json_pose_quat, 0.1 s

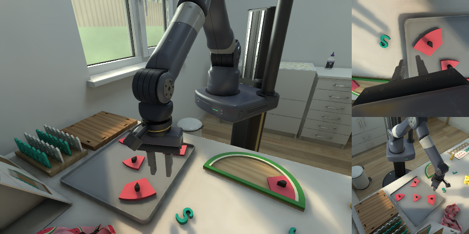R 526 283 880, 1 1 -100, 74 -67 0, 30. Base. Camera 661 620 1209, -43 -79 -44, -87 50 -4
{"arm": {"position": [0.526, 0.283, 0.880], "rotation": [0.003, -0.913, -0.408, -0.005], "gripper": 0.030}, "base": [0.000, 0.000, 0.000]}

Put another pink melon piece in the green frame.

{"arm": {"position": [0.567, 0.261, 0.877], "rotation": [0.002, -0.867, -0.499, -0.003]}}
